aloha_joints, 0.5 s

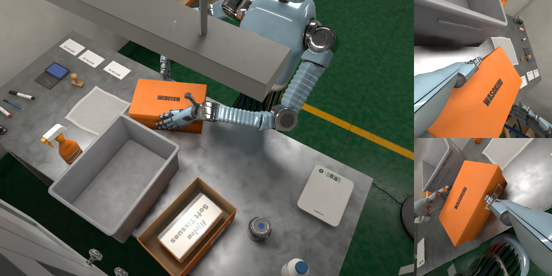R joints -32 35 46 117 100 -89 50, 239 -345 130, -3 99 -16, 69 -9 -72, 54, tips 57 140 61, 27 203 88, 4 218 91, -20 206 88, -44 175 77. L joints 52 10 -46 82 73 -64 77, 416 -252 129, -74 -65 -18, -56 43 71, 55, tips 57 -140 61, 29 -204 87, 4 -219 91, -19 -207 86, -45 -177 75. Torso joints 449. Camera 1036 288 1188, -44 -27 -86, -53 85 1
[0.910, 0.174, -0.794, 1.429, 1.273, -1.121, 1.352, 0.51, 0.057, -0.140, 0.061, 0.029, -0.204, 0.087, 0.004, -0.219, 0.091, -0.019, -0.207, 0.086, -0.045, -0.177, 0.075, -0.561, 0.605, 0.800, 2.040, 1.743, -1.556, 0.878, 0.50, 0.057, 0.140, 0.061, 0.027, 0.203, 0.088, 0.004, 0.218, 0.091, -0.020, 0.206, 0.088, -0.044, 0.175, 0.077, 0.449]

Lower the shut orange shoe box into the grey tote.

[0.776, 0.217, -0.872, 1.739, 0.879, -1.045, 1.917, 0.51, 0.057, -0.140, 0.061, 0.030, -0.205, 0.086, 0.004, -0.218, 0.091, -0.020, -0.206, 0.088, -0.045, -0.174, 0.078, -0.519, 0.547, 0.775, 2.109, 1.622, -1.436, 1.090, 0.50, 0.057, 0.141, 0.061, 0.032, 0.206, 0.085, 0.004, 0.218, 0.091, -0.020, 0.206, 0.088, -0.045, 0.176, 0.077, 0.450]
